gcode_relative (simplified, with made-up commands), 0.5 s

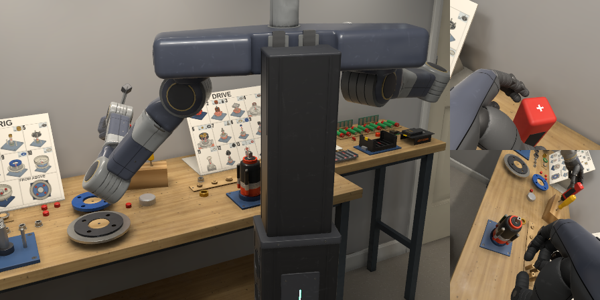R 477 -190 305, -1 -1 -100, -9 100 0, 7, tips 18 31 106, 18 63 108, 6 44 74, -10 40 66, -21 39 59. L 607 429 207, 70 -35 -62, -45 -89 0, 72, tips 15 -3 124, 23 -91 126, 6 -91 125, -10 -40 66, -21 -39 59. Base. Camera -1024 219 743, 93 -8 -36, -9 -100 -2

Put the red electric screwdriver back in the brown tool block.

T1 G91 G1 X0.0 Y0.0 Z0.0 A0.0 B0.0 C0.0 S7.0
T2 G91 G1 X4.0 Y-1.2 Z6.7 A8.7 B17.3 C1.5 S72.5
